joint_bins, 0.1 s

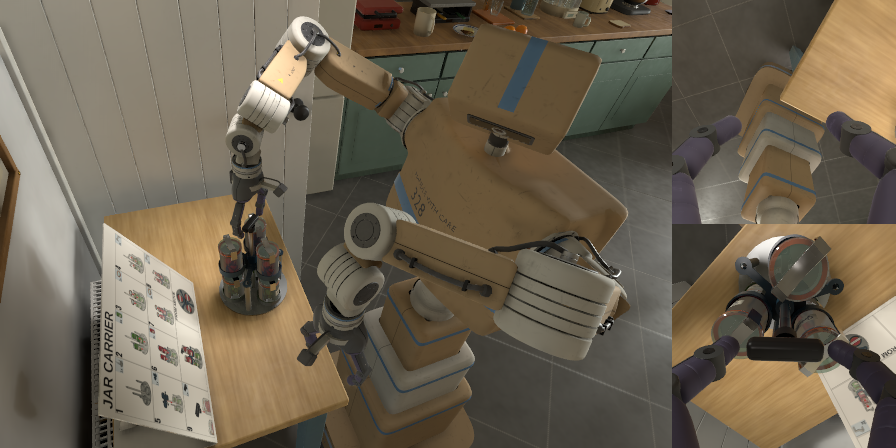R joints 123 19 -120 89 -73 30 111, 434 -216 250, 0 0 -100, 71 71 0, 66, tips 0 -41 146, 0 41 147. L joints 130 18 -118 98 -71 35 -73, 397 186 285, 0 0 -100, 50 -86 0, 63, tips 0 40 146, 0 -40 147. Torso joints 533. Base. Camera 588 483 955, -34 -63 -70, -92 38 10

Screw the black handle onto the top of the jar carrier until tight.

128 125 123 118 129 132 113 134 128 128 128 128 128 128 128 128 128 128 128 128 128 127 128 128 128 128 128 128 128 128 128 128
